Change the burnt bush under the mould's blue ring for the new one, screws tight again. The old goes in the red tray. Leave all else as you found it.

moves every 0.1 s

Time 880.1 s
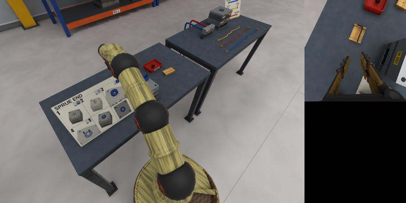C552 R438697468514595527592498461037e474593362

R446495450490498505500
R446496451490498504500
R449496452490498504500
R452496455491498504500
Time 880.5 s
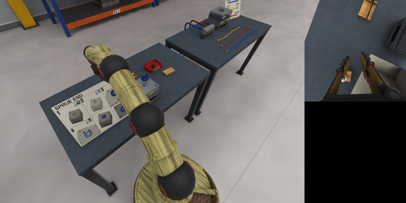C552 R414696447507599513593498463037e466590356

R457496459492498504500
R462496464493498504500
R466497467493499504500
R470497472494499504500
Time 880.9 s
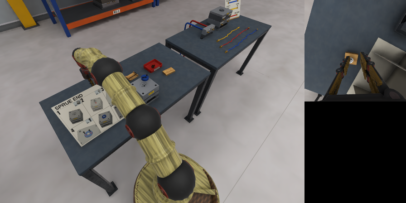C552 R399695433502600504594499465037e460590352

R475498476495499503500
R482500483497499502500
R488504488497499501500
R495507494498500501500
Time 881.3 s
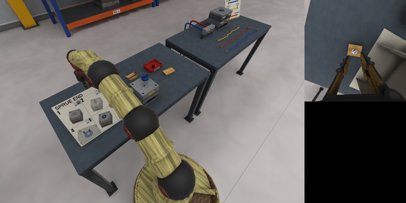C552 R392696427500600501594500466037e457592350

R499508497
R501504499
hold
hold
hold
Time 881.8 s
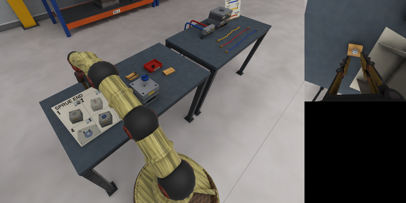C552 R391698427500600500594500466037e456593351

hold
R501499500
R501499502
R501499503
R501499502
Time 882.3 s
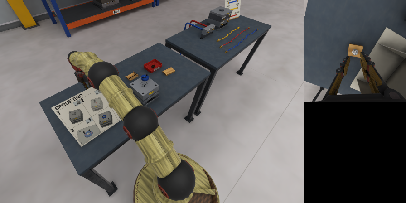C552 R391699428500600499594500466037e456594351

hold
hold
hold
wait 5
R502508501
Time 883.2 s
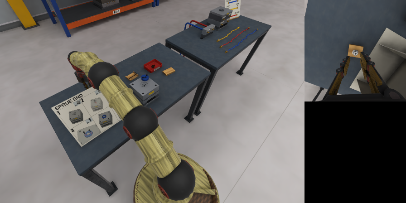C552 R391699428500600500594500466037e456595351

R502518503501499500500
R502524502
R501520501
R502515499
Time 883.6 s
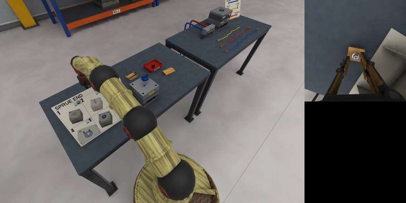C552 R392709429500600500594500467037e455599353

R502509499
R501503499
hold
hold
R501498499500500500474
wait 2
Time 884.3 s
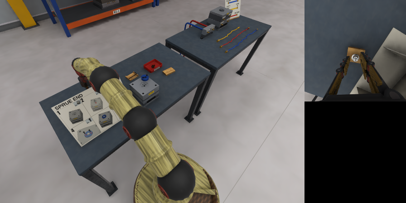C552 R392711429500600500594500467037e455601353

hold
hold
hold
hold
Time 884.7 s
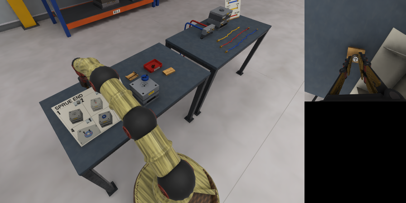C552 R392710429500600500594500467019e455601353

hold
hold
hold
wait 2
R501488498
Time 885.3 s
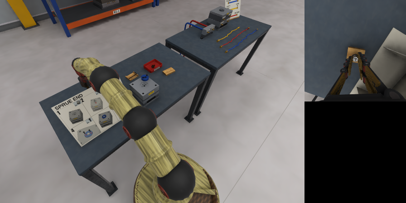C552 R392710429500600500594500467019e455601353

R501477498
R502464499
R505459499500501500500
R511452500500502500500
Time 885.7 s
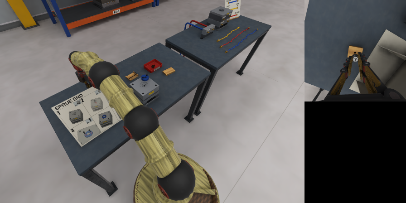C552 R393697429499600501594501466019e457594351

R518448501500503500500
R526443502500503500500
R530439502499504500500
R532436502499505499500
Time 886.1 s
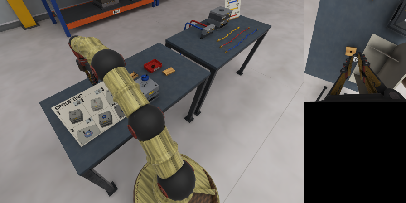C552 R403674430499600501592501461019e464580348

R532436502499505499500
R531439503500504499500
R529443503500504499500
R527451501499504499500
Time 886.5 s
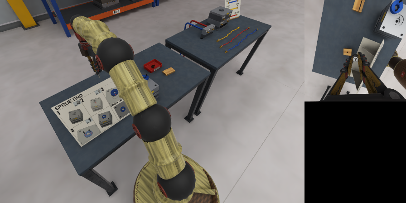C552 R415650431500600501590501456019e473568344

R526460501499504499500
R530471502500504500500
R536482503500505500500
R545490504500507500500
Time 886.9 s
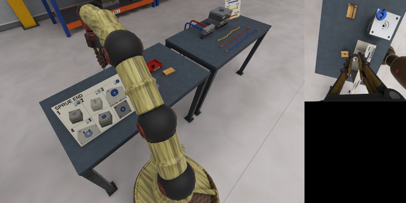C552 R426640433499600501587501451019e480561342

R552496505500508499500
R557498505500508500500
R558499505500509500500
R554503505500508499500
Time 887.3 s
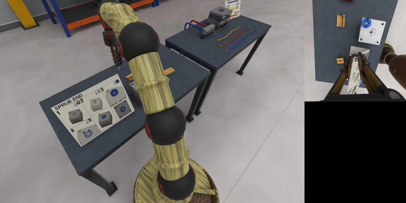C552 R450640435499600501579501439019e491555339

R548511504500507499500
R542522504500506499500
R540532503500506499500
R539536503500506499500
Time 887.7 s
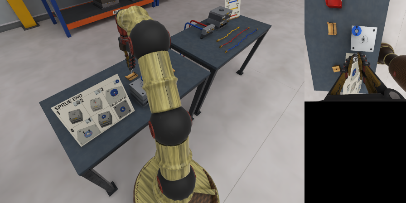C552 R468651438500600500574500433019e498554340

R538536503500506500500
R535532502500505500500
R531529501501505499500
R525526501501504499500
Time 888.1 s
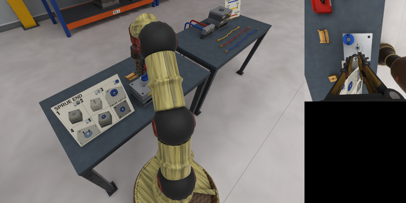C552 R481665439500600500569500427019e503556343

R518525500500503500500
R510522500
R504519499
R500514499501500499500
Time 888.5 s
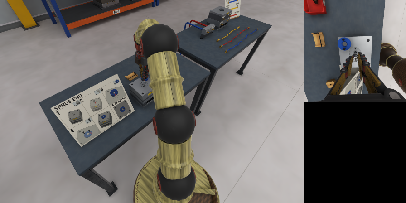C552 R485674439499600500567500426019e505559346

R500509498
R500503498
hold
hold
hold
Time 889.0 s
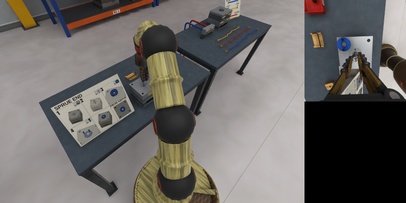C552 R485677439500600500567500426019e504560347

hold
R499498498
hold
R499498498
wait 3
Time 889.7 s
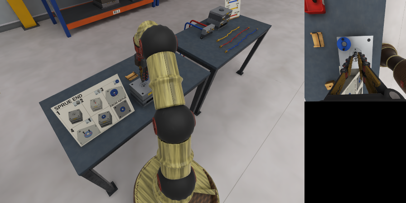C552 R485677439500600500567500426019e504560347

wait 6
R501500498
R501502498
R501503498
R500503499
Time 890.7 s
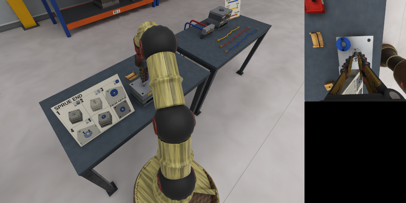C552 R485678439500600500567500426019e504561347

R500504499
R500504499
R500503498
R500503498
